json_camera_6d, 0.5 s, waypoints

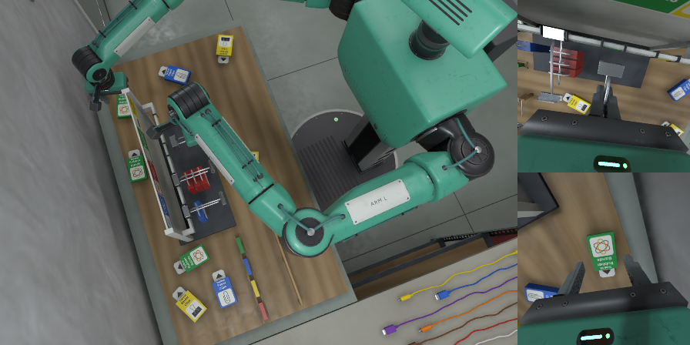R -444 -235 1184, -1 24 97, -99 11 -3, 68. L -181 -90 1001, -15 29 95, -35 -91 22, 3. Base. Camera 2051, 1 -24 -97
{"right": {"position": [-0.444, -0.235, 1.184], "rotation": [0.118, 0.963, -0.241, -0.993, 0.113, -0.035], "gripper": 0.068}, "left": {"position": [-0.181, -0.090, 1.001], "rotation": [-0.924, 0.302, -0.235, -0.354, -0.908, 0.224], "gripper": 0.003}, "base": [0.000, 0.000, 0.000]}

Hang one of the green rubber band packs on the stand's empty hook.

{"right": {"position": [-0.444, -0.235, 1.184], "rotation": [0.119, 0.964, -0.237, -0.993, 0.112, -0.040], "gripper": 0.068}, "left": {"position": [-0.199, -0.085, 1.010], "rotation": [-0.923, 0.299, -0.241, -0.352, -0.910, 0.221], "gripper": 0.000}, "base": [0.000, 0.000, 0.000]}
